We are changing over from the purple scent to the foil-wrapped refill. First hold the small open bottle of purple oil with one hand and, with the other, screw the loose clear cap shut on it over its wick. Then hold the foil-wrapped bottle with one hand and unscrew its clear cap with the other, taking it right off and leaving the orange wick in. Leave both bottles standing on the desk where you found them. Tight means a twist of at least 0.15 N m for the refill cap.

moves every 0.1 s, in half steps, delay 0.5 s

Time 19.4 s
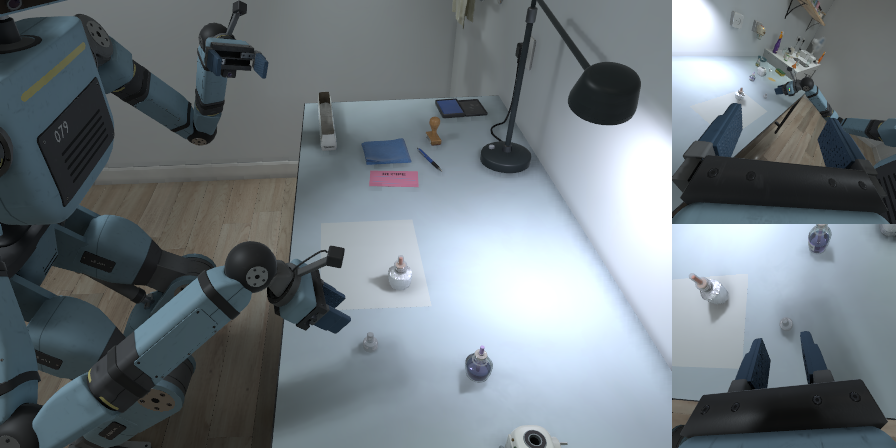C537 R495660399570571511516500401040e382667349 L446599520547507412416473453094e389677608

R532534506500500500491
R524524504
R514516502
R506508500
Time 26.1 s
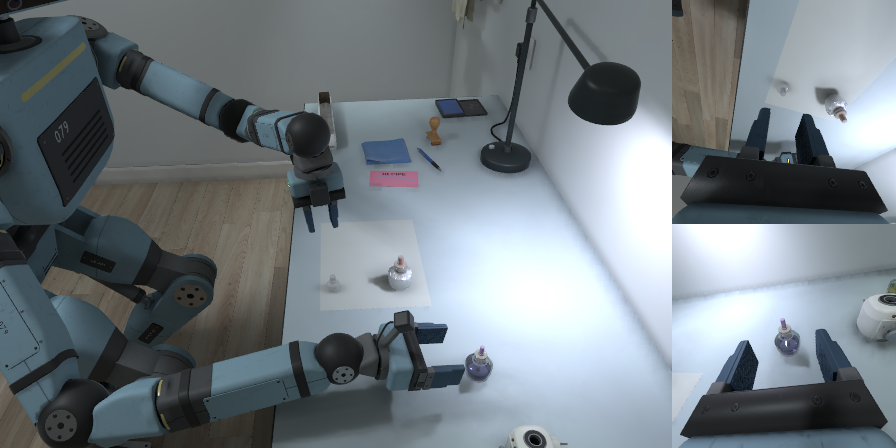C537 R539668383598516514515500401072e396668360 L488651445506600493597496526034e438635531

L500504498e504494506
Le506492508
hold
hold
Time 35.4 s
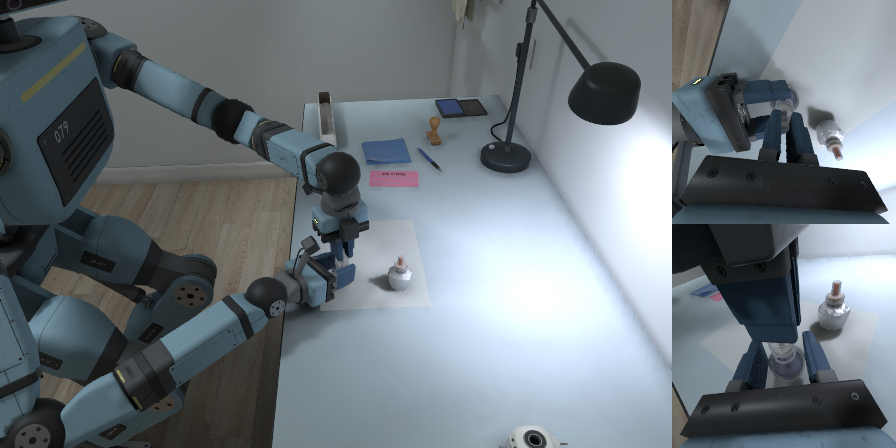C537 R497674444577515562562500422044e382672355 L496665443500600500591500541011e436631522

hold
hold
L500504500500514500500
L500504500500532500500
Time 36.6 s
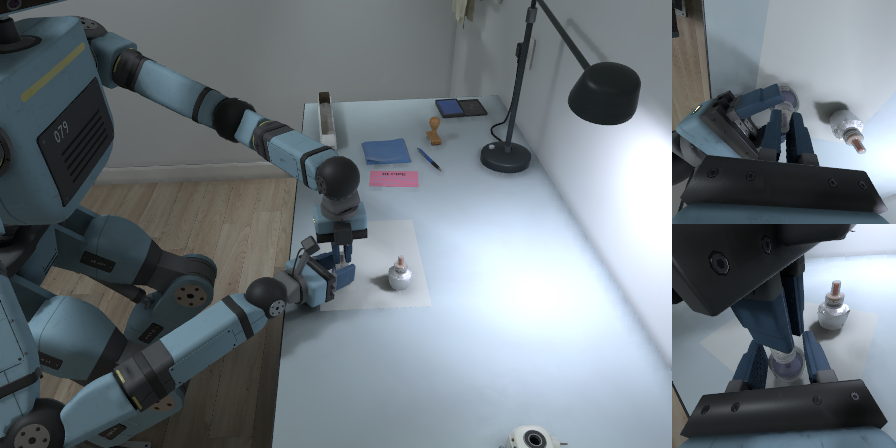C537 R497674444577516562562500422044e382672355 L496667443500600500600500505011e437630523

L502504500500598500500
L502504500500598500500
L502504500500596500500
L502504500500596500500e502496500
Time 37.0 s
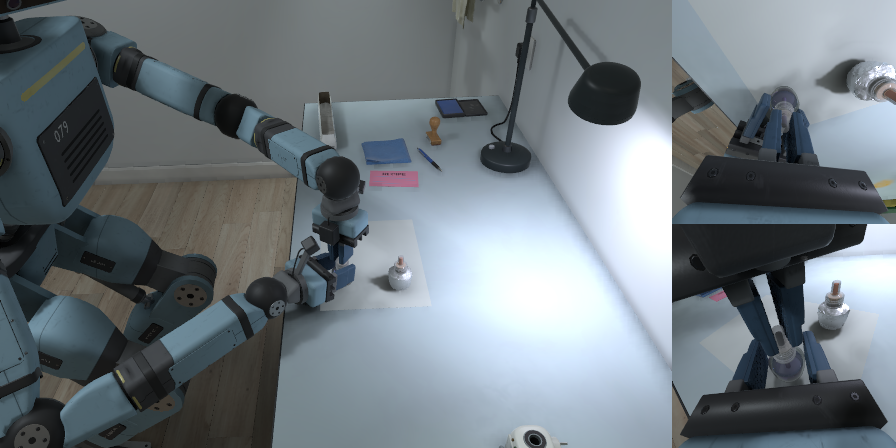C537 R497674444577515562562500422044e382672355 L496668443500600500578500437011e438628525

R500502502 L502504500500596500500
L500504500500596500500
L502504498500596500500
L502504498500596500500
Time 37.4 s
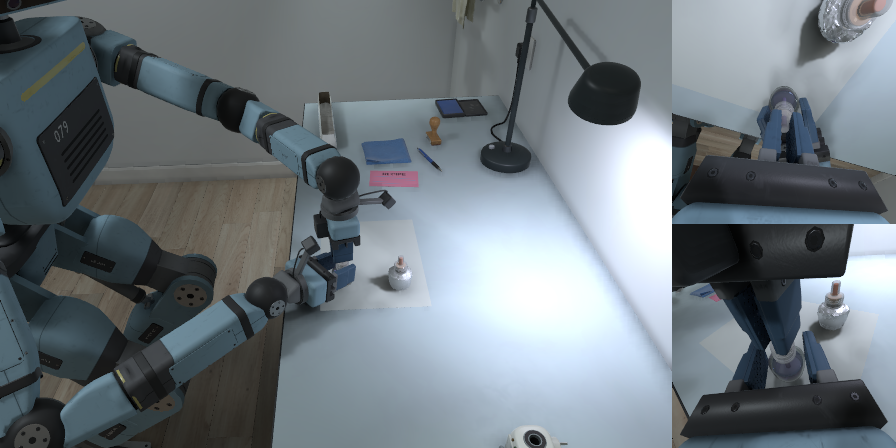C537 R497674444577515562562500422044e382672355 L496668443500600500514500401011e439625526

L500504498500596500500
L500504500500598500500
L500504498500598500500
L502504498500594500500
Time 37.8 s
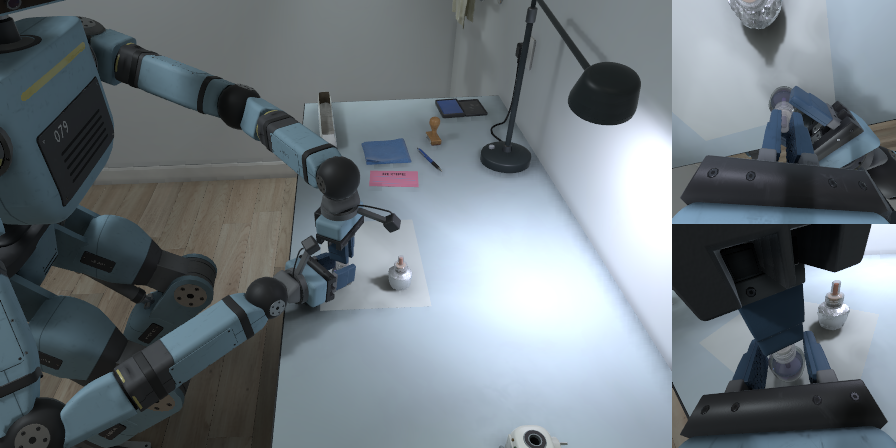C537 R497674444577515562562500422044e382672355 L496668443500600500451500413011e440623527

L502504498500578500500e500500498
L500504498500558502500
L500504498500532502500
hold
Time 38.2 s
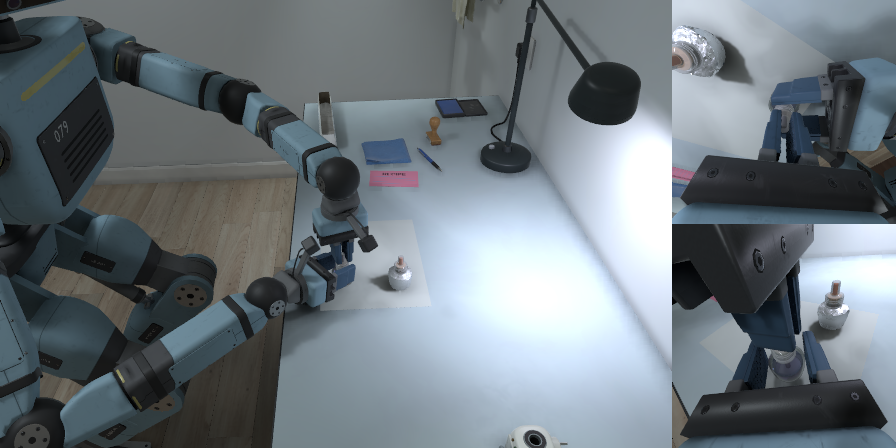C537 R497674444577515562562500422044e382672355 L496668444500600500402500478011e441621527

hold
hold
hold
L500502500500500500500
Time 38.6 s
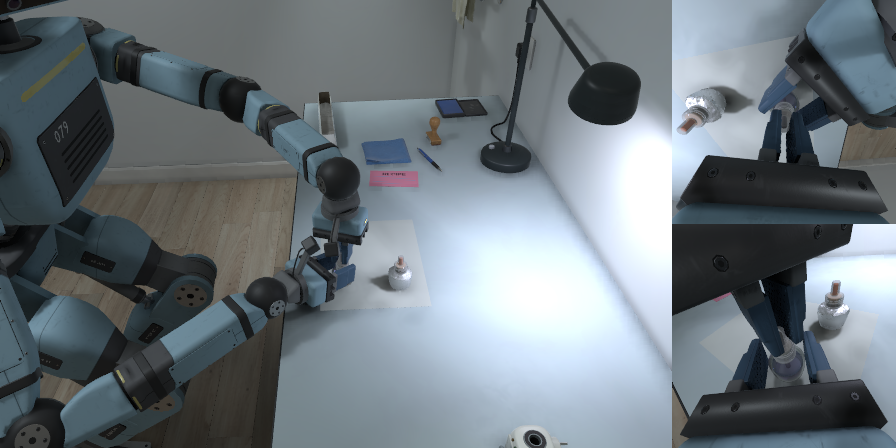C537 R497674444577516562562500422044e382672355 L496668444500600500407500537011e441620527

L500502500
hold
hold
hold
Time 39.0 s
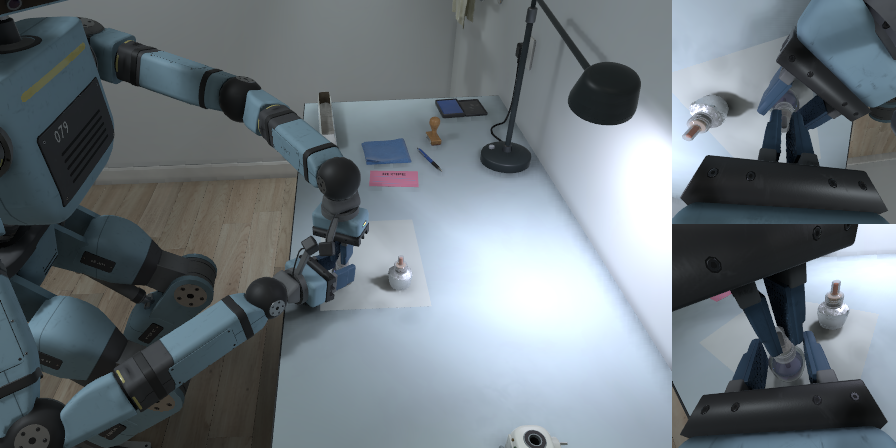C537 R497674444577516562562500422044e382672355 L496668443500600500409500541011e441620527

hold
hold
hold
hold
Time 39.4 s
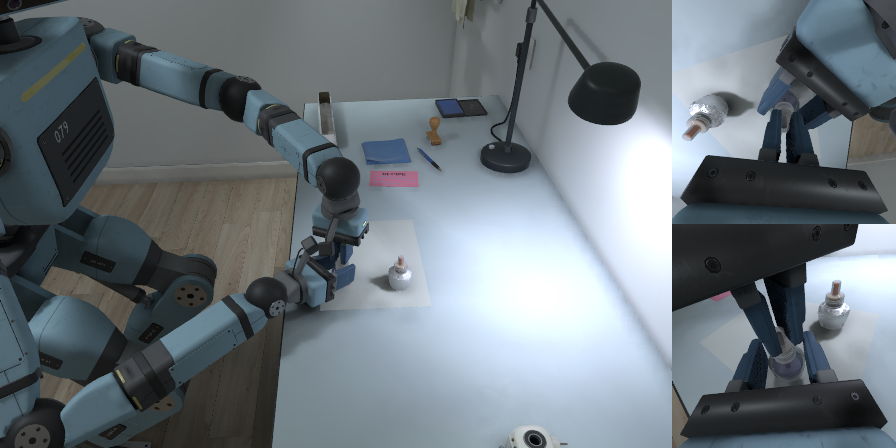C537 R497674444577516562562500422044e382672355 L496668444500600500409500541011e441620527

L500502500500500500507
hold
hold
hold
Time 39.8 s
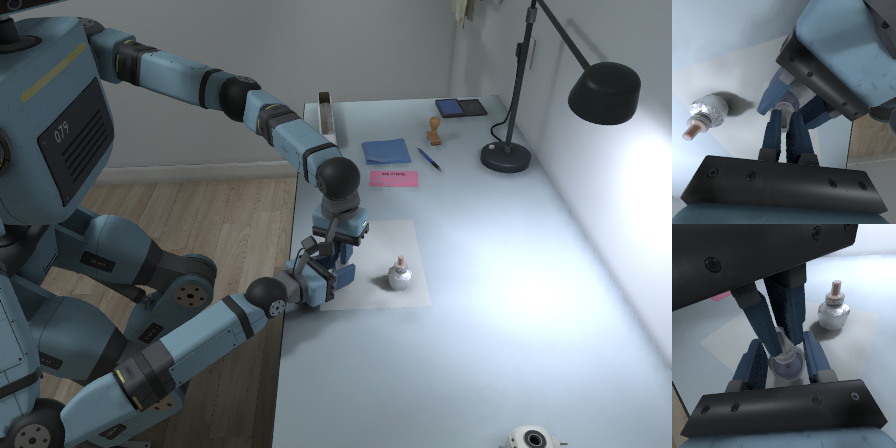C537 R497674444577515562562500422044e382672355 L496668444500600500409500541011e441620527

L502500500500492500500
L502500498500466500500
L500502498500440500500
L500502500500418500500
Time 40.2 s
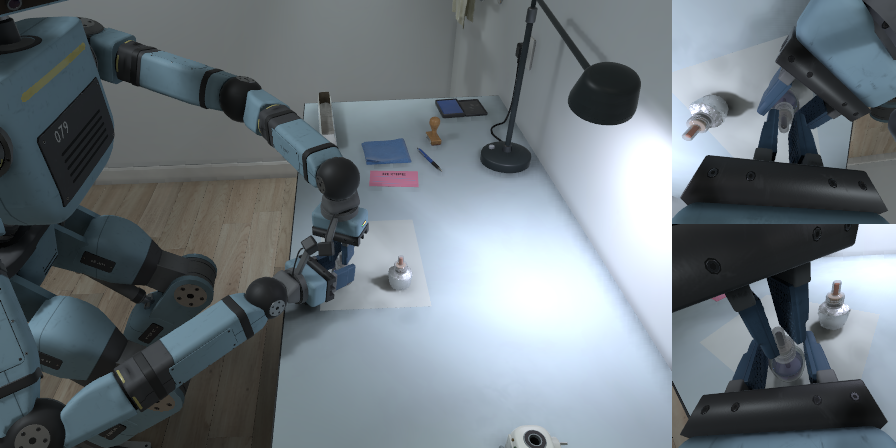C537 R497674444577515562562500422044e382672355 L496668444500600500409500542018e441620528

L502500500500406500500
L502500500500402500500
L500502500500400500500
L500502500500400500500e496514496
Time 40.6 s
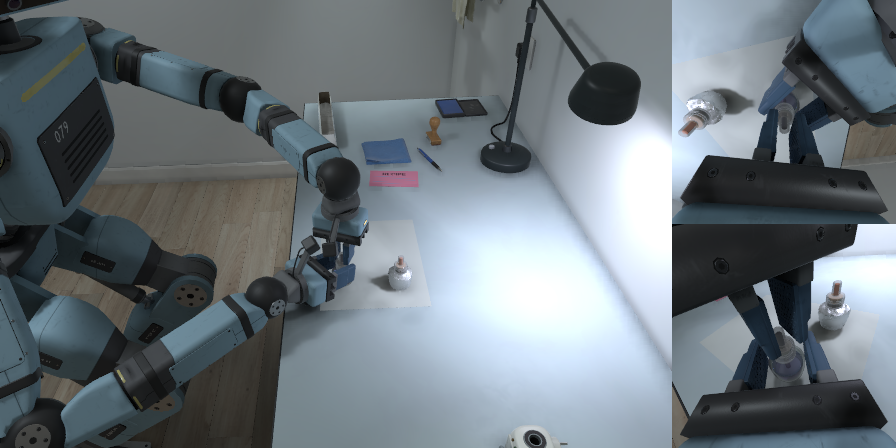C537 R497674444577516562563500422044e382672355 L496668443500600500405500531018e441620527

L500502500500400500500
L500500498500400500500
L502500500500400500500
L504500500500400498500
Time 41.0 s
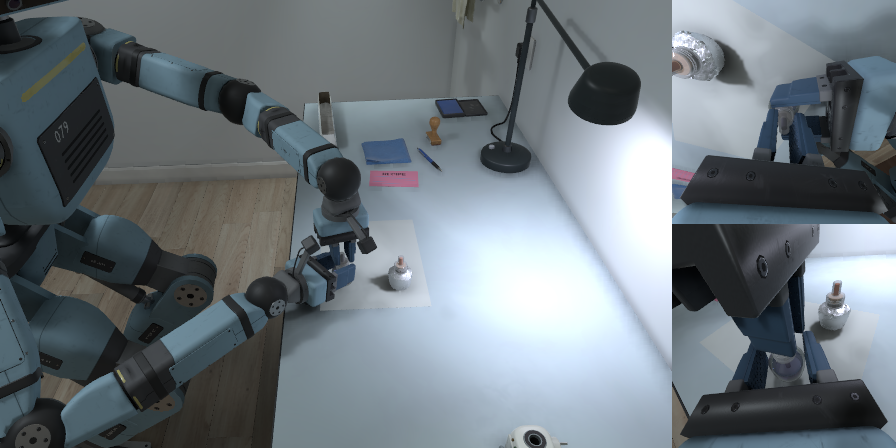C537 R497674444577515562563500422044e382672355 L496668443500600500407500463018e441621527

L500502498500400500500e494516494
L500500498500400500500
L500500500502400500500
L500500500500400500500
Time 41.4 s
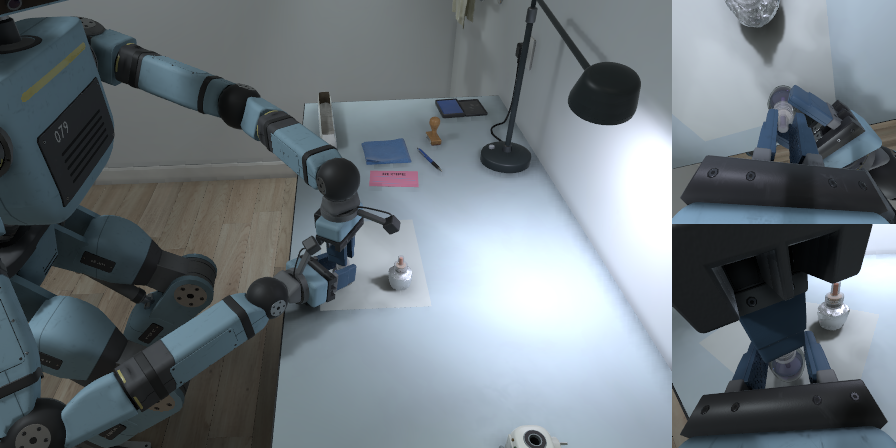C537 R498674444577516562562500422044e383672355 L495668443499600500460500409018e440624526

L500502500500400500500
L502502500500400500500
L500502500500400500500e492516492
L500500500500400500500
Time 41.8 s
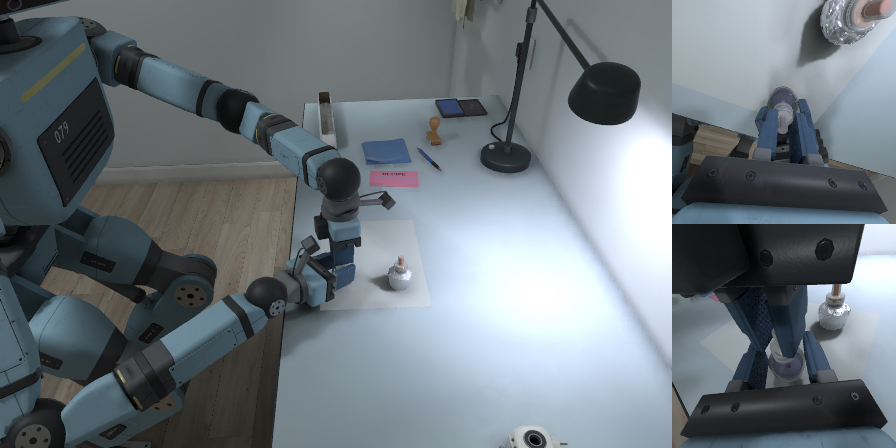C537 R497674444577515562563500422044e382672355 L496668443500600500535500406018e439626526

L500502500500406500500
L502502500500424500500
L502500500500446502500
L500500500500474502500
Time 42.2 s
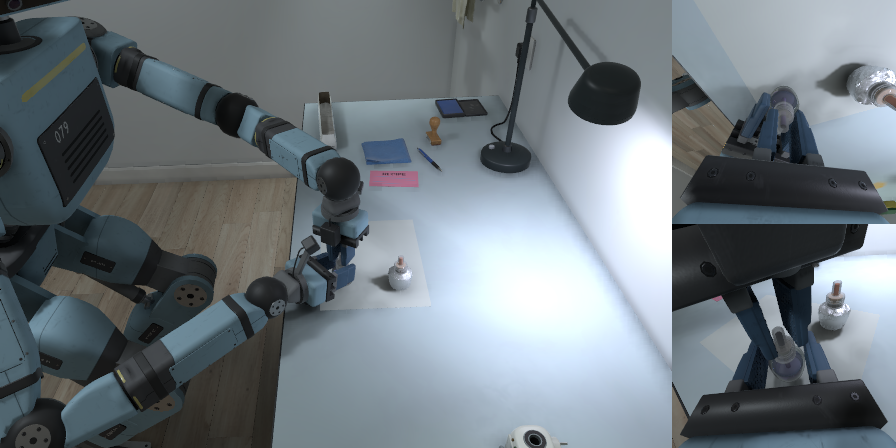C537 R497674444577515562563500422044e382672355 L496668443500600500586500449018e438629525

L498500500500494500500
hold
L502502500500500500482
hold
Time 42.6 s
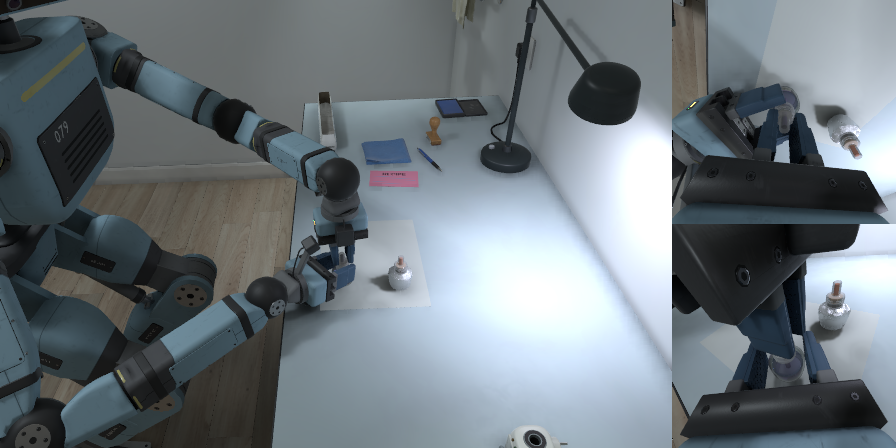C537 R497674444577516562563500422044e382672355 L496668443500600500597500525018e436631523

hold
hold
L500502500500508500500
L500500500500532500500
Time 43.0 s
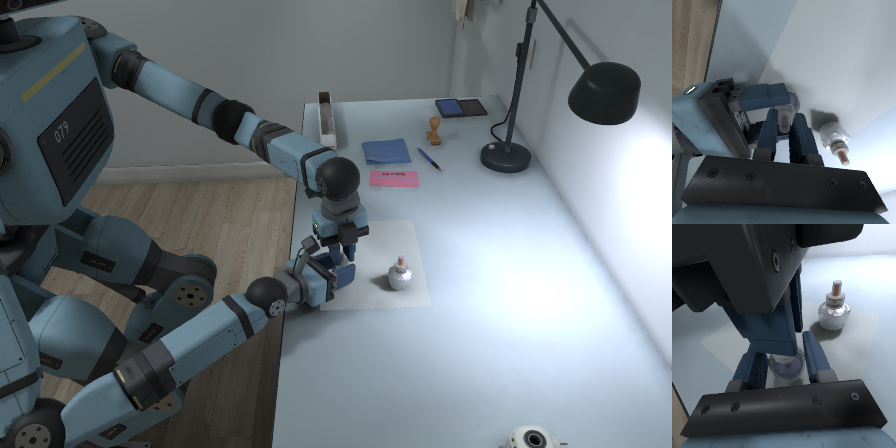C537 R497674444577515562563500422044e382672355 L496668443500600500593500537018e436632523

L500502500500560500500
L500502500500580500500
L500502500500590500500e506492502
L502502500500596500500
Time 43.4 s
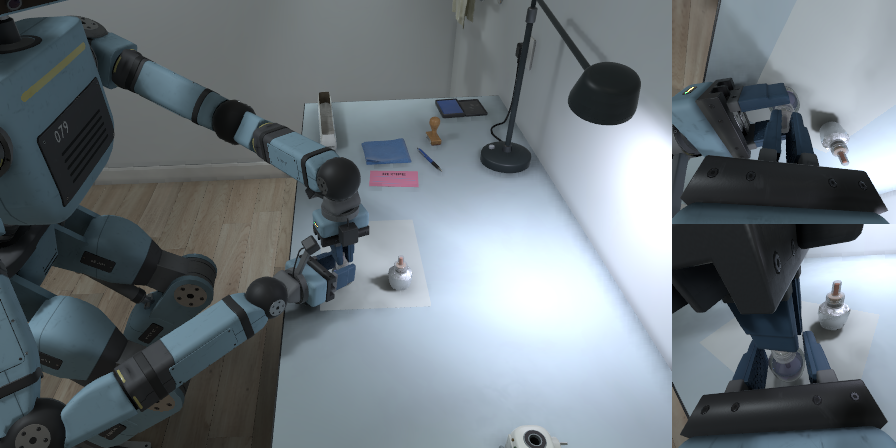C537 R497674444577516562562500422044e382672355 L496668443500600500593500537010e436632523

L502502500500596500500
L502502500500594500500
L502502500500596500500
L502502500500596500500
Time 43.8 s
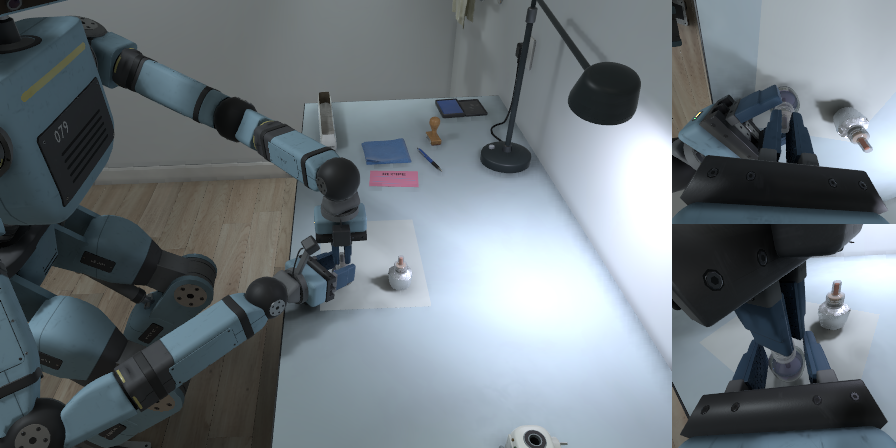C537 R497674444577515562562500422044e382672355 L496668443500600500600500496010e437630524

L502502500500596500500e502492504
L502502500500596498500
L502502500500596498500
L502502498500596500500
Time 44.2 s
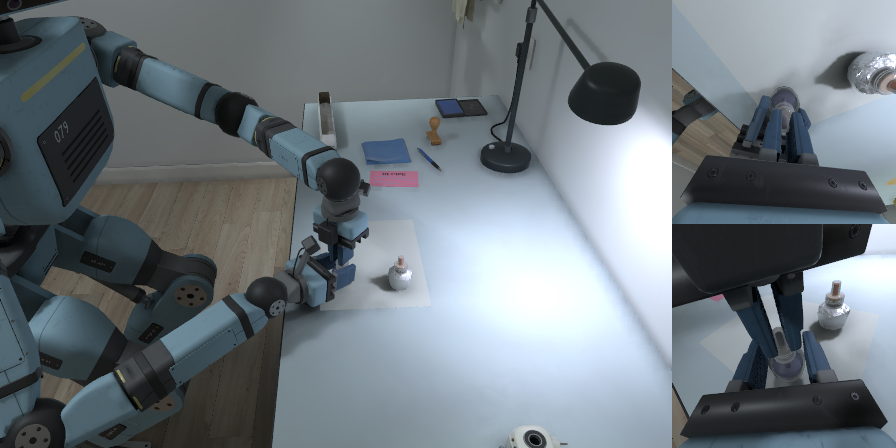C537 R497674444577516562562500422044e382672355 L496668443500600500572500430010e438627525

L502502498500596500500
L500502498498596500500
L500502498498596500500e502498502
L502502498500596500500
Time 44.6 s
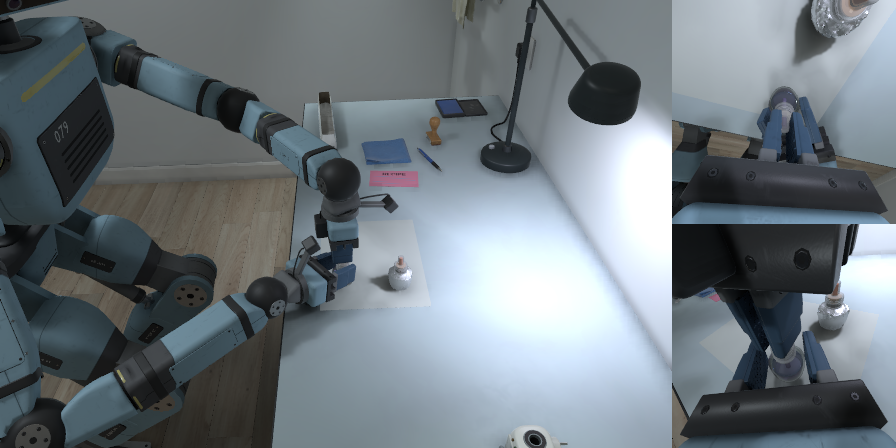C537 R497674444577515562562500422044e382672355 L496668443500600500505500400010e439625526

L500502498500596500500
L500502498498596500500
L500502500498590502500
L502502502500572502500
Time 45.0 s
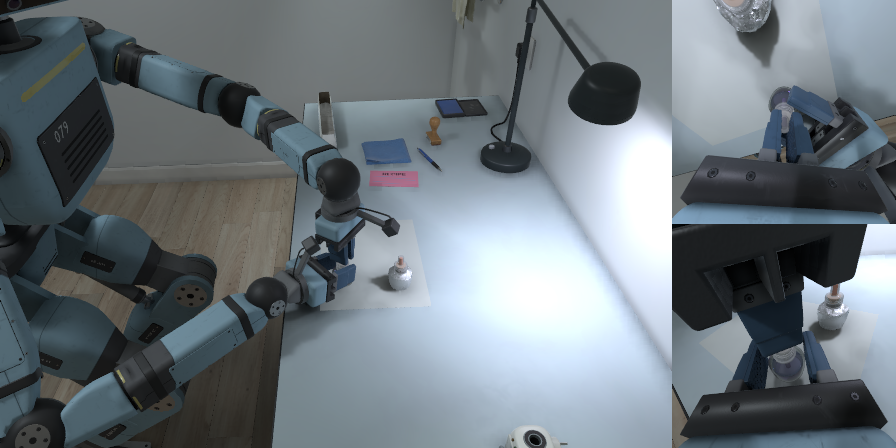C537 R497674444577516561562500422044e382672355 L496669444500600500436500423010e441622527

L502502500500554500500
L502502500500548500500
L502502500500540500500
L500502500502524498500
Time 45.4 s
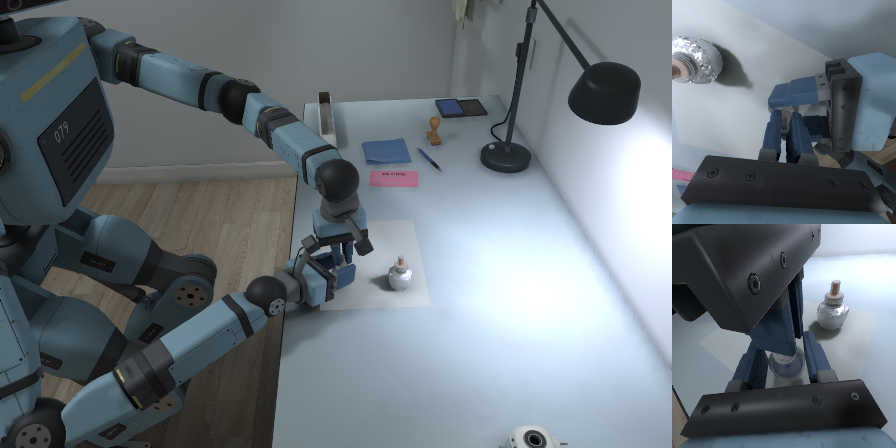C537 R497674444578517561562499421045e382673356 L496668443501600500401501485010e441621527

L500502498502510498500
L500502498
hold
L500502500500502500510
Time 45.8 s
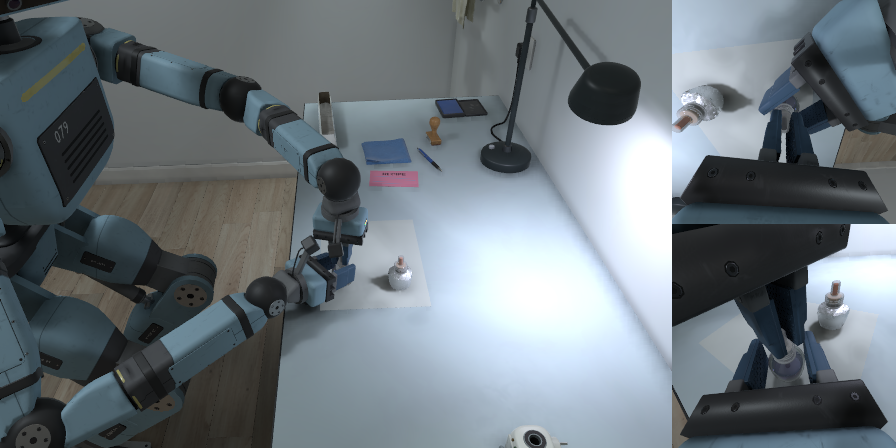C537 R497674444578515561562500421044e382674356 L496669443499600499405500531010e442620527

L500502500500504500507
hold
hold
L500496500500500500509
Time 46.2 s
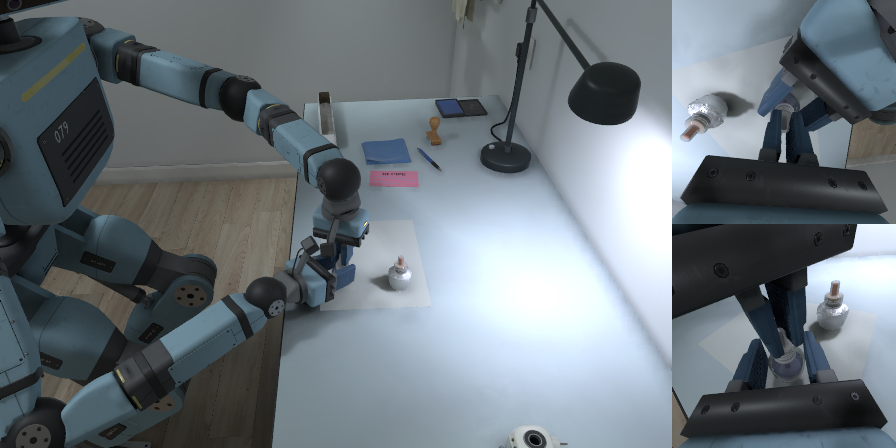C537 R497674444578515561561500421044e381674356 L496669443500600500408500540010e442619527

L500474500
L502454500502500500517
L500446500
R504500494 L500452498e502482502
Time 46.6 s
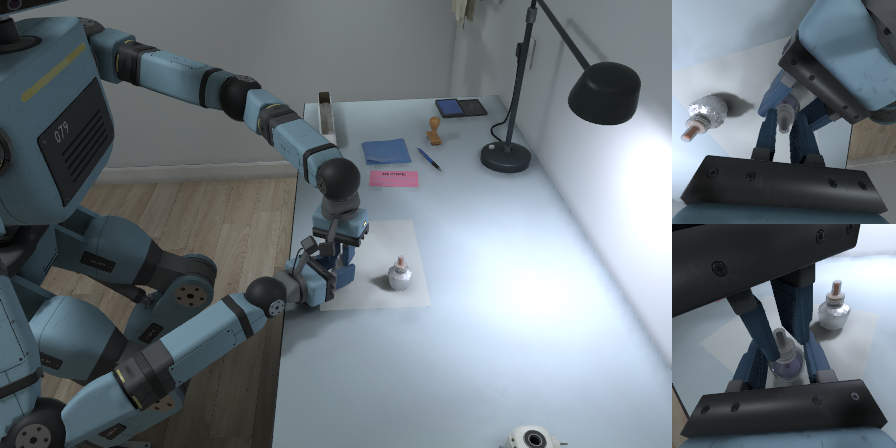C537 R497674445578515561562500421044e382673355 L496668443500600499409500540019e442619528

R518490482500504500500 L502474500
R532482466500508500500
R546480452500512500500
R556484442500516500500
